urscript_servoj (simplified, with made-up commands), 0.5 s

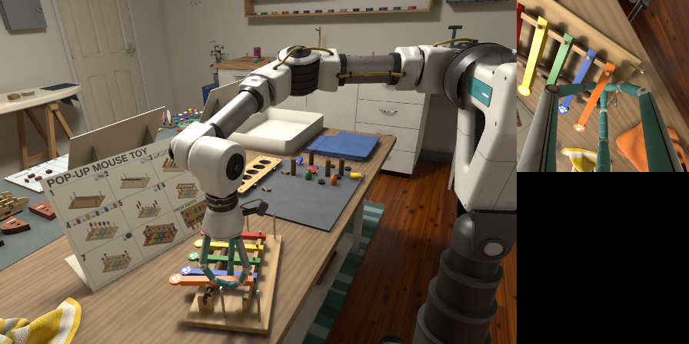R joints 96 -4 -109 66 -82 75 153, 525 177 86, 4 -4 -100, -10 99 -4, 9, tips 0 -20 199, 8 3 198, -2 3 198. Torso joints 337. Base. Camera 313 690 612, 23 -87 -44, -97 -23 -4
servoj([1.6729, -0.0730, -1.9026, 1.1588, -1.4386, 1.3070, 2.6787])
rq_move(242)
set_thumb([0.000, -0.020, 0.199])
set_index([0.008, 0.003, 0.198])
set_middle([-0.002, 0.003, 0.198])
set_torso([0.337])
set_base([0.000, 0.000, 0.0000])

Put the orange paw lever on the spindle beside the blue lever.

servoj([1.6650, -0.0754, -1.9075, 1.1608, -1.4513, 1.2862, 2.7097])
rq_move(255)
set_thumb([0.000, -0.005, 0.195])
set_index([0.005, -0.004, 0.196])
set_middle([0.002, -0.010, 0.194])
set_base([0.000, 0.000, 0.0004])
